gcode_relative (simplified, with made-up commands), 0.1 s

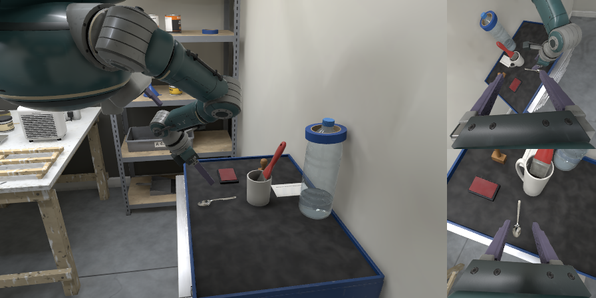R 318 -112 114, 47 -26 -84, -48 -88 0, 48. L 321 31 350, 19 -71 -68, -94 8 -34, 80. Camera -323 -647 600, 73 54 -42, 59 -80 1

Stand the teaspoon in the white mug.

T1 G91 G1 X-1.7 Y4.3 Z-14.0 A0.1 B0.4 C-0.1 S48.1
